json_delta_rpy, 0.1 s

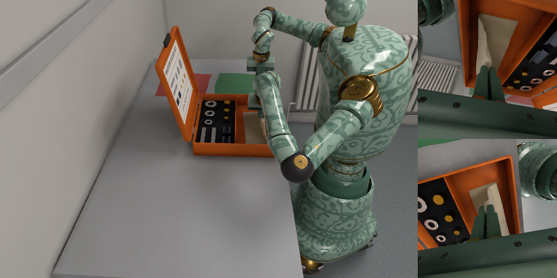R 408 -103 157, 1 0 -100, -100 -1 -1, 2. L 398 114 150, 0 -47 -88, 100 1 0, 2. Base. Camera 473 1160 861, 10 -78 -62, -99 -10 -2

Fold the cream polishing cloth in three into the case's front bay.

{"right": {"position": {"x": 4.1, "y": 0.4, "z": -1.8}, "grip": 0.00}, "left": {"position": {"x": 3.7, "y": 0.2, "z": -2.2}, "grip": 0.00}}
